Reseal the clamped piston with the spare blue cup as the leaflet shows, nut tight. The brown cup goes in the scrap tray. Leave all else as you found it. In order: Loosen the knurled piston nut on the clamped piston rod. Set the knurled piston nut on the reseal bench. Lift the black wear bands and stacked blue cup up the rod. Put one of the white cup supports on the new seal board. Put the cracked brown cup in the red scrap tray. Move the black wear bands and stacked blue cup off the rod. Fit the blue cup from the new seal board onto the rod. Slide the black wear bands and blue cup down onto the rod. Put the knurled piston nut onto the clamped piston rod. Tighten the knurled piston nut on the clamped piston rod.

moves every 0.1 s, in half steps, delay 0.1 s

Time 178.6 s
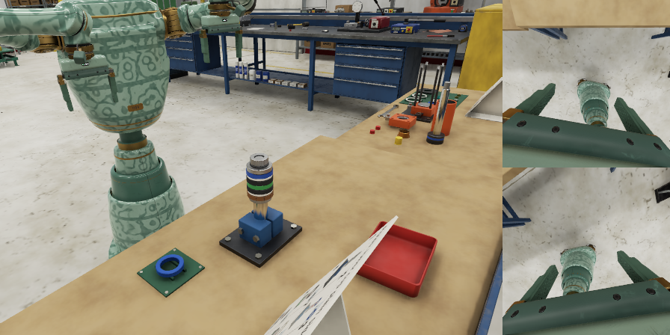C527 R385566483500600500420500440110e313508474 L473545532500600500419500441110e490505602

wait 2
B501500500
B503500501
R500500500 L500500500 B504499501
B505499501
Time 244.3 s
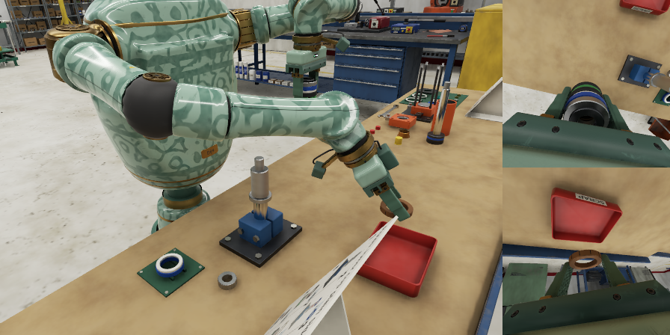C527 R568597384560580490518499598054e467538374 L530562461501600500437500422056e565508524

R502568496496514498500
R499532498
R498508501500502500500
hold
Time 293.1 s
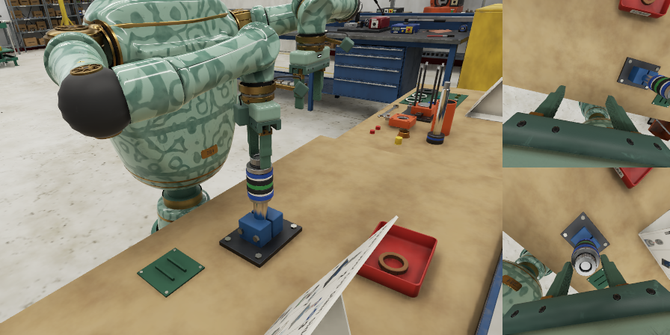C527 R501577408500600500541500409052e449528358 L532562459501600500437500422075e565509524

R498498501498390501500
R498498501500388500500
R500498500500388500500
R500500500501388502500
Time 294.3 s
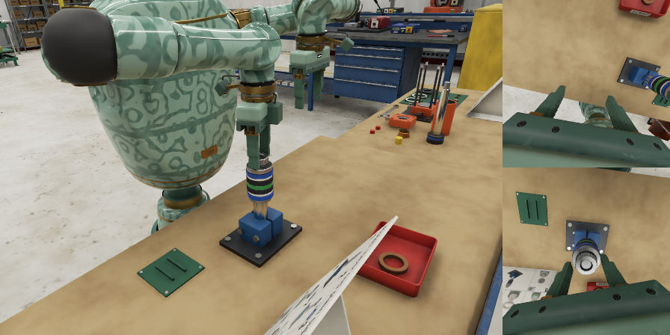C527 R501577408500600500515500599052e449510359 L532562459501600500437500422075e565509524

R500498500500388503500
R500498500501388502500
R499498498501388502500
R497500500500386500500
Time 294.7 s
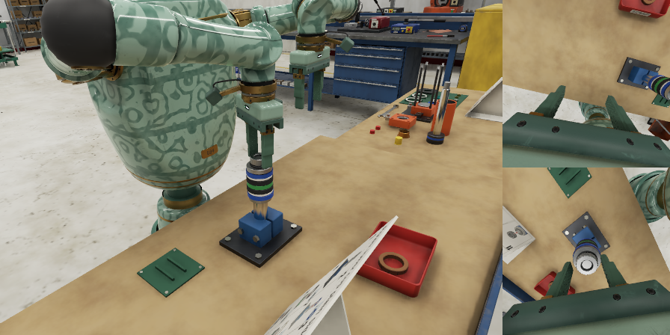C527 R501577408500600500445500584052e449506360 L532562459501600500437500422075e565509524

R500500500500388500500
R500498503501388502500
R500498500501388502500
R500500500500388500500
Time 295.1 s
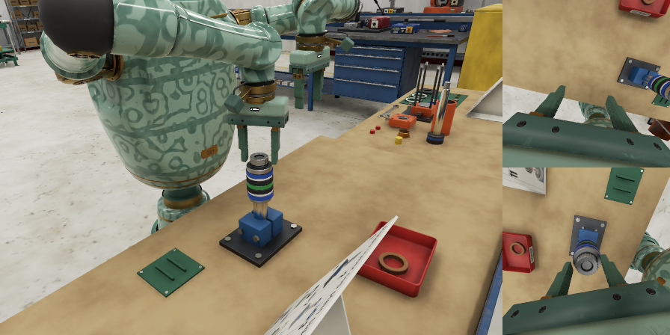C527 R501577408500600500401500516052e449503361 L532562459501600500437500422075e565509524

R500500500500388500500
R498498501500388500500
R498498501498388501500
R498498501498394501500
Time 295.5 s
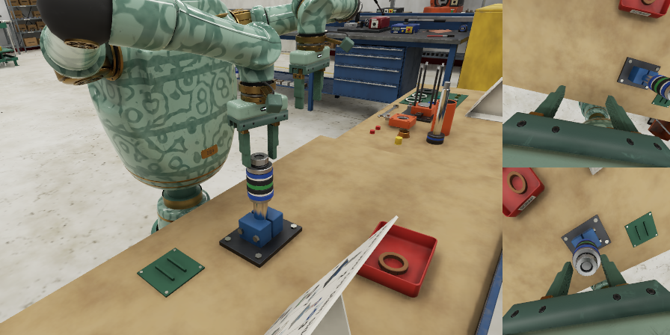C527 R501577408500600500429500430052e449499362 L532562459501600500437500422075e565509524

R500498500501434502500
R500500500501476502500
hold
hold
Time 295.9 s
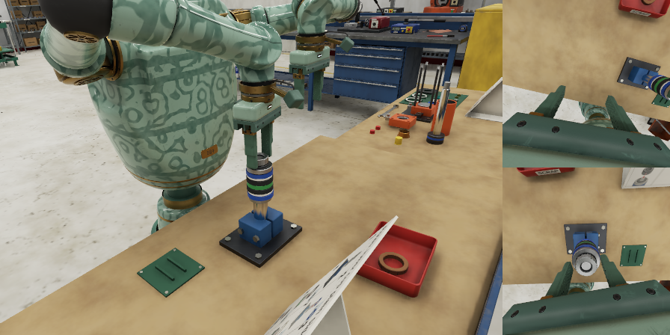C527 R501577408500600500453500412052e449498363 L532562459501600500437500422075e565509524

R498498501500506500460
R498498501500516500460
R497500500499554498462
R497500500499592498500
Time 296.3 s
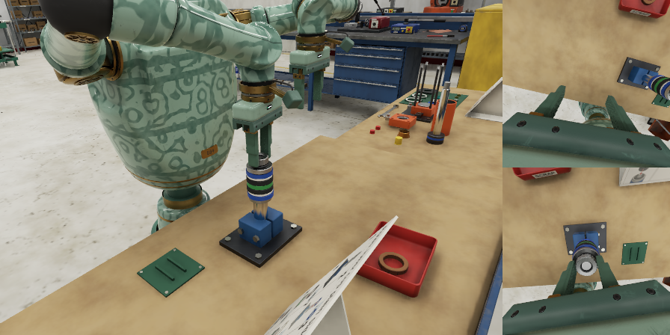C527 R501577408500600500438500422037e449498363 L532562459501600500437500422075e565509524

R497500500500608500500
R498500501500612500500
R500500500502612499500
R500500500500612497500
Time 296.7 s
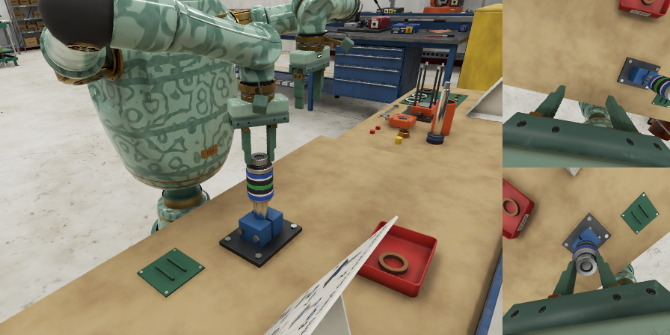C527 R501577408499600500400499492037e449501362 L532562459501600500437500422075e565509524

R501500502499614498500
R501500502499612498500
R501500502500612497500
R503500500500612497500
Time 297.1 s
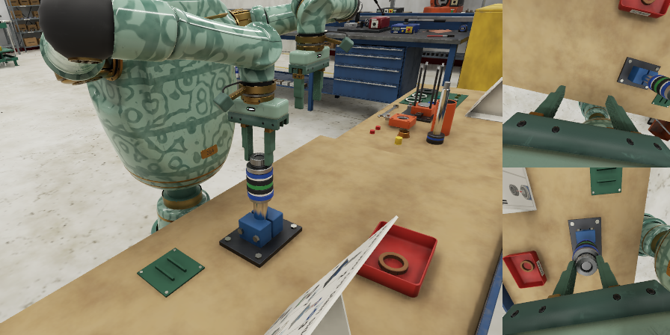C527 R501577408499600500420499560037e449504361 L532562459501600500437500422075e565509524

R503500500498612497500
R503500500498612497500
R504500499498612497500
R504500499498612497500
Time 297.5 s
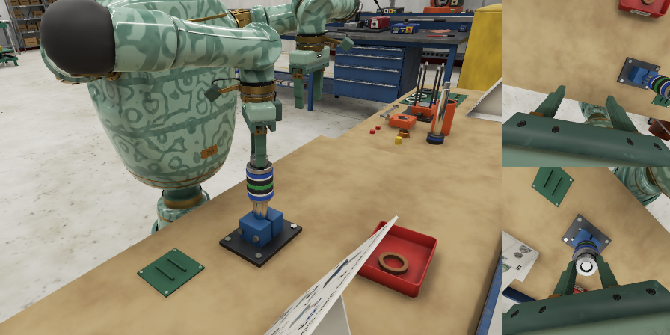C527 R501577409499600501491499600037e449508360 L532562459501600500437500422075e565509524

R503500498498612497500
R503500498496612498500
R503500498497614500500
R503500498497614500500
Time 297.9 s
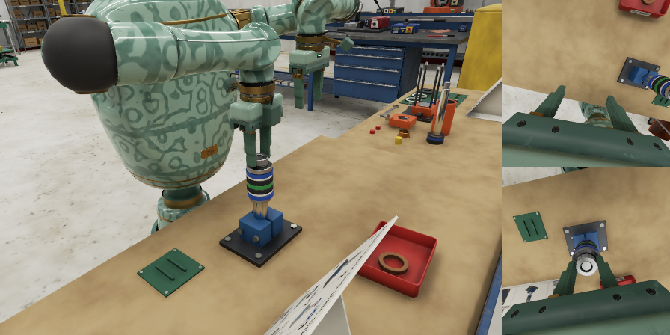C527 R501577409500600501568499574037e448513359 L532562460501600500437500422075e565509524

R502500496497612500500
R502500496497612500500
R502500496497612500500
R502500496499612498500
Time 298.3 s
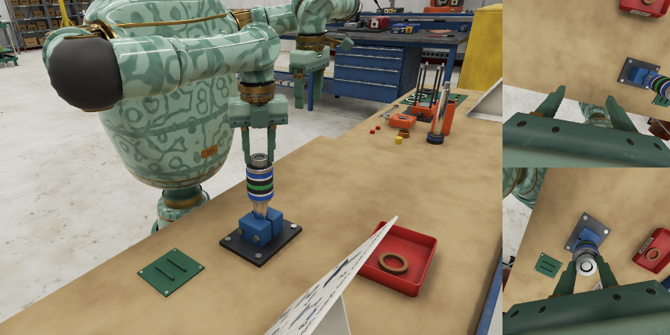C527 R501577409500600501599500489037e449520358 L532562460501600500437500422075e565509524

R500500497499612498500
R500500497499614498500e500520500
R502500499500614500500
R502500499500608500500
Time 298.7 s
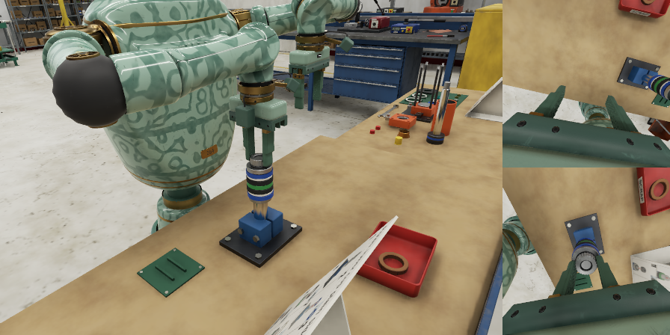C527 R501577408500600501560501420038e449525358 L532562459501600500437500422075e565509524

R502500499499570498500
R502500499499528498500
hold
hold
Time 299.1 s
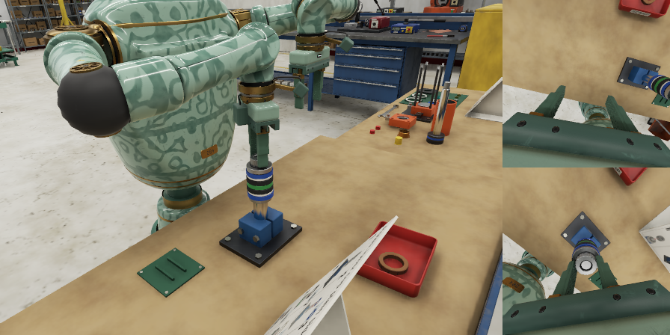C527 R501577408500600500533500406036e449527358 L532562459501600500437500422075e565509524

hold
R502500499499516498500e502528503
R502500499499528498500e504554509
R503500500500524500500
hold
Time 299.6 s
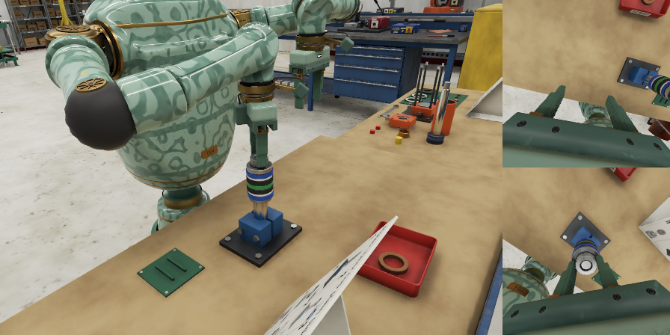C527 R501577408500600500522500402037e449534359 L532562459501600500437500422075e565509524

hold
hold
hold
R502500499499504498538
hold
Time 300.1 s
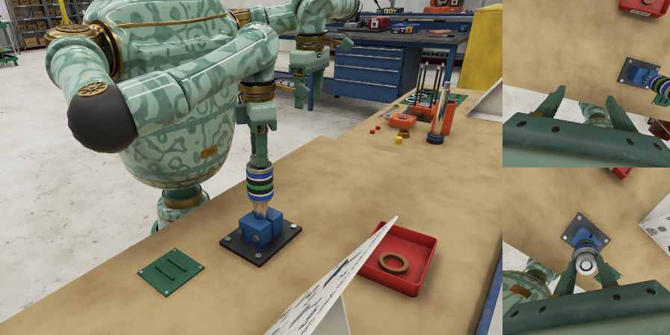C527 R501577408500600500520500402058e450534359 L532562459501600500437500422075e565509524

hold
R498500501
R498482501
R498448501
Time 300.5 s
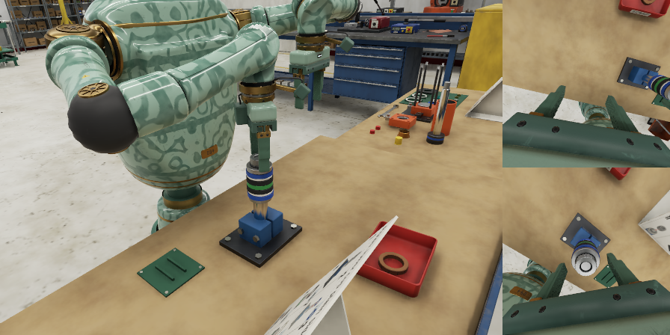C527 R501576408500600500519499402075e450533359 L532562459501600500437500422075e565509524

R487422495
R470412482
R447426467
R426452452
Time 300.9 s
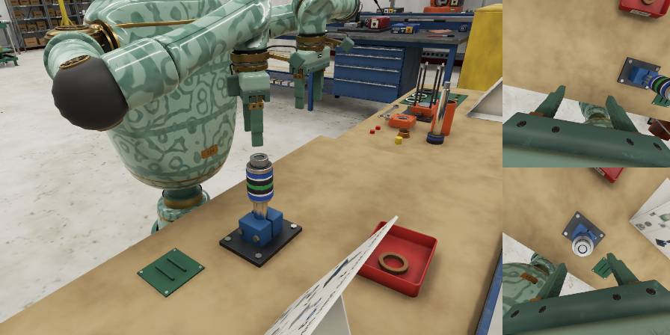C527 R497561406501600499519499402075e448525358 L532562460501600500437500422075e565509524

R419472447
R423480450501500502500
R443488464
R473494482
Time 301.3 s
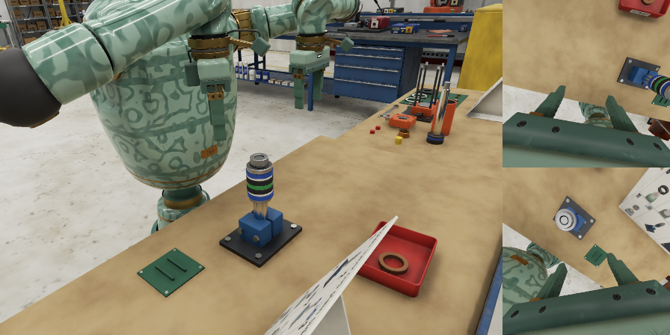C527 R480554394501600500519500402075e427520350 L532562459501600500437500422075e565509524

hold
hold
hold
R498500501
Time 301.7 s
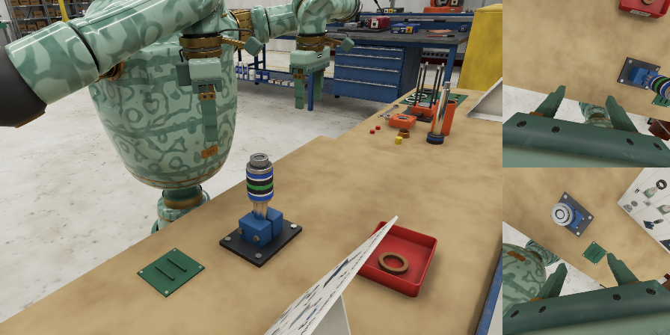C527 R480554394500600500519500402075e426520350 L532562459501600500437500422075e565509524

hold
hold
hold
hold
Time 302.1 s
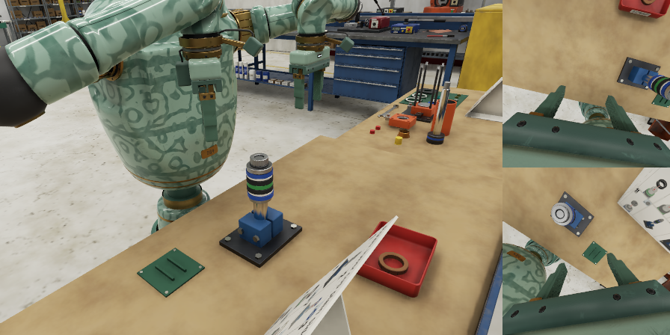C527 R480554394500600500519500402075e426520350 L532562459501600500437500422075e565509524

hold
hold
hold
hold
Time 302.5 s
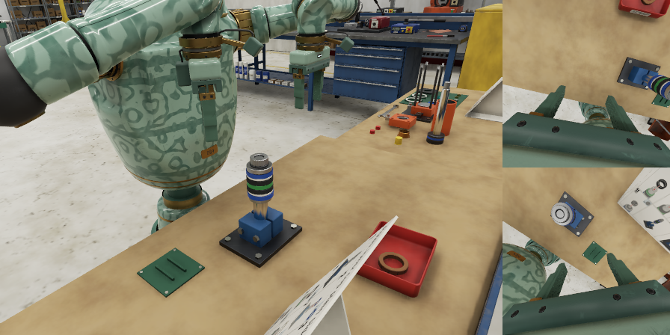C527 R480554394500600500519500402075e426520350 L532562459501600500437500422075e565509524

done
